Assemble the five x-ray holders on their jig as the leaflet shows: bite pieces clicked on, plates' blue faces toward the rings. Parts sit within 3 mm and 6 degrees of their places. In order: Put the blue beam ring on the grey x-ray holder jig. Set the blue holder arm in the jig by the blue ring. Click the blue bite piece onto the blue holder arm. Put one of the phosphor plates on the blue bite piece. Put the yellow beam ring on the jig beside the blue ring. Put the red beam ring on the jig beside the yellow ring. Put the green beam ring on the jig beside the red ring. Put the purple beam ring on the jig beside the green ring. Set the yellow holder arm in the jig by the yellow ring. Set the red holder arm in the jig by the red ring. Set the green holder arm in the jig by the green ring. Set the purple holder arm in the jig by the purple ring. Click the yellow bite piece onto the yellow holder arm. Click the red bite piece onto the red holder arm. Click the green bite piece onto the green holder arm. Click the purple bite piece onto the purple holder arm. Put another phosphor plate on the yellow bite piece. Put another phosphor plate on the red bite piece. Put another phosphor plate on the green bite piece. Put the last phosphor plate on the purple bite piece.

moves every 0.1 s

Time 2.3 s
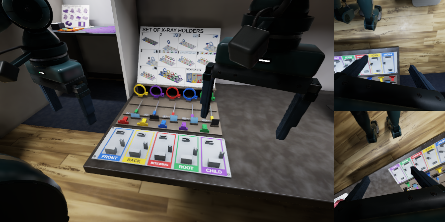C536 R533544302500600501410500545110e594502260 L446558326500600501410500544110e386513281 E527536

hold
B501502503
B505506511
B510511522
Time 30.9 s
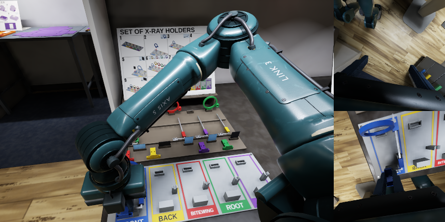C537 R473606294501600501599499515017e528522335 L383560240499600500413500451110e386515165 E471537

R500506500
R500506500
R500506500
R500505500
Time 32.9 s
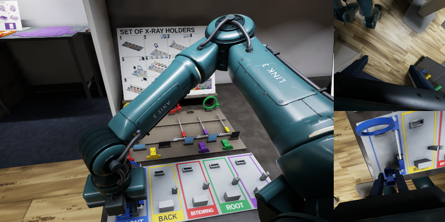C537 R473607294500600501599499515030e528524335 L383560240499600500413500451110e386515165 E471537

R504485505500503500500
R511485514500509500500
R519489525500517500497e534491502
R528493537500528500500
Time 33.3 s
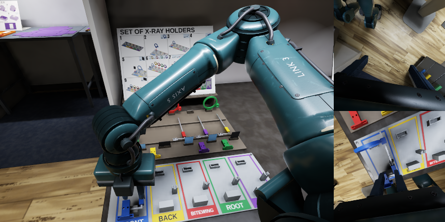C537 R479601302500600501600500496027e537520335 L383560240499600500413500451110e386515165 E471537

R534497544501536500500
R537500547501540500500
R537501549500541500497
R537502549500542500500
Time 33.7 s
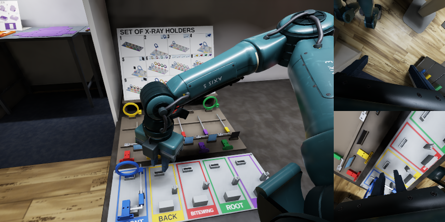C537 R495601322500600501581501441024e562522335 L383560240499600500413500451110e386515165 E471537

R537502549500542499500e545507488
R537501549501542499500e540505486
R535502547501538500496
R532506543501532500500
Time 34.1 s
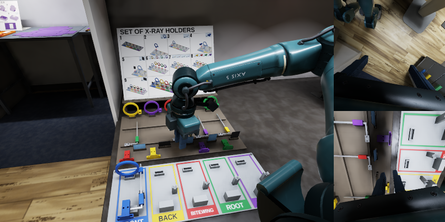C537 R511602342500600501534501406020e580526329 L383560240499600500413500451110e386515165 E471537

R527508536500524500500e520517493
R519508526500515499500e511515497
R512506516501508499500e506508498
R504503507501503500500
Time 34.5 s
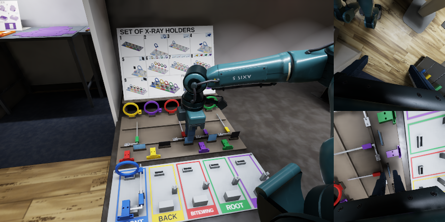C537 R518605352501600501515501401020e586531327 L383560240499600500413500451110e386515165 E471537

R501501502
hold
hold
R499505500
R499510500
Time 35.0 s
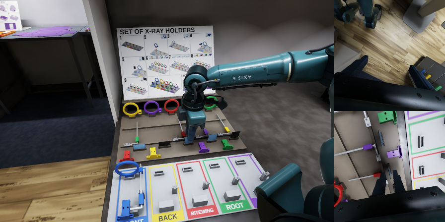C537 R518606352501600502515501401020e586531327 L383560240499600500413500451110e386515165 E471537

R500512500
R500510500
R500506500
R500503500
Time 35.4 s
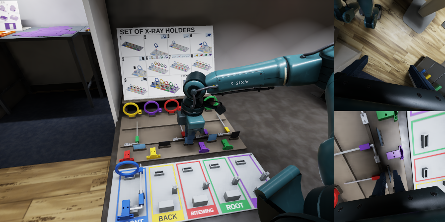C537 R518610352501600501515501401020e585533328 L383560240499600500413500451110e386515165 E471537

hold
R500500500500500500480
hold
hold
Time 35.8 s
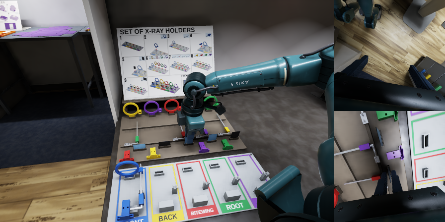C537 R518610352501600502515501401008e585533328 L383560240499600500413500451110e386515165 E471537

hold
hold
hold
R500493500
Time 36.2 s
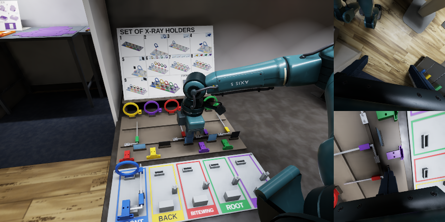C537 R518610352501600501515501401000e585533328 L383560240499600500413500451110e386515165 E471537

R499486498500498500500
R494482491500490500500
R489482484500481499500
R483484476500469499500e490490504
